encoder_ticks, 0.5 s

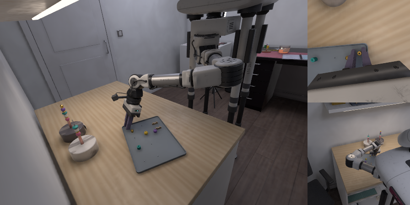R joints -45 92 97 114 111 69 -56, 765 -115 23, 39 -11 -92, -30 -95 -1, 18. Torso joints 583. Base. Camera 1066 414 458, -60 -64 -48, -69 71 -9
1533,3092,3147,3349,3312,2839,1407,18,583,0,0,2048

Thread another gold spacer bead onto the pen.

1533,3089,3150,3348,3315,2837,1407,0,583,0,0,2048
